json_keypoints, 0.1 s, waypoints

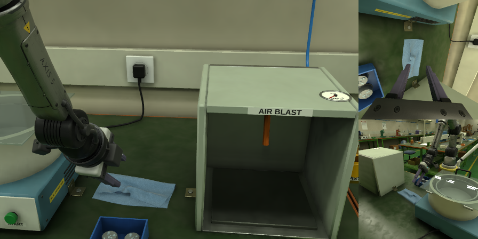R 291 -377 89, 42 -55 -72, 44 -57 69, 42. Camera -261 -85 478, 70 -58 -41, -63 -77 0
{"arm": {"points": [240.5, -310.6, 175.2, 277.2, -359.1, 67.2, 304.7, -394.4, 110.2]}}

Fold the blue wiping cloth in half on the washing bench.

{"arm": {"points": [230.6, -307.0, 195.6, 270.1, -358.5, 90.0, 296.8, -392.2, 134.6]}}
